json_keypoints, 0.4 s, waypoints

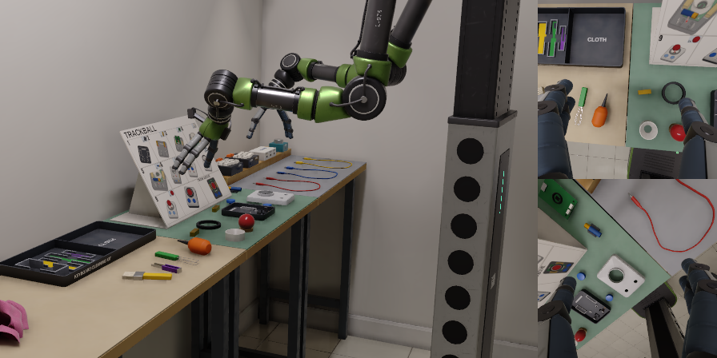R 623 -257 1005, 6 1 -100, -57 -82 -4, 126, tips 0 -75 146, 12 74 147, -12 74 147. L 544 302 1004, 45 14 -88, 9 -99 -11, 126, tips 0 75 145, 12 -74 147, -12 -74 147. Base. Camera -473 1789 1379, 46 -86 -22, -88 -48 2
{"right": {"points": [616.7, -257.5, 1124.6, 665.2, -196.7, 1007.6, 581.7, -316.4, 1002.0], "thumb": [0.0, -74.8, 145.6], "index": [11.5, 73.6, 146.7], "middle": [-11.5, 73.6, 146.8]}, "left": {"points": [490.8, 285.4, 1110.5, 551.1, 229.9, 996.4, 537.5, 374.5, 1012.5], "thumb": [0.0, 75.2, 145.4], "index": [11.5, -74.1, 146.5], "middle": [-11.5, -74.1, 146.5]}, "base": [0.0, 0.0, 0.000]}

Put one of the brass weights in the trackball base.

{"right": {"points": [619.2, -259.7, 1122.7, 667.4, -198.6, 1005.8, 584.0, -318.4, 1000.0]}, "left": {"points": [493.5, 283.3, 1110.0, 553.4, 228.0, 995.6, 539.9, 372.5, 1011.9]}, "base": [45.2, -42.8, 0.000]}
